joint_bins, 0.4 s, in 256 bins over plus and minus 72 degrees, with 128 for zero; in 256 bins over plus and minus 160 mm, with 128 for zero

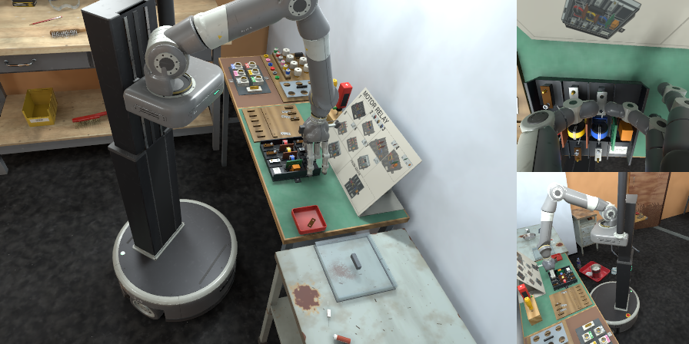R joints -32 57 7 104 -25 23 96, 464 316 51, 0 0 -100, 66 -75 0, 7, tips 0 -18 158, 30 95 175, 0 13 160, -30 95 177. Torso joints 921. Base. Camera 702 -803 1081, -26 65 -72, 89 45 9

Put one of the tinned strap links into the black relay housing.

127 130 127 127 128 127 129 0 128 128 128 128 128 128 128 128 128 128 128 128 128 128 128 128
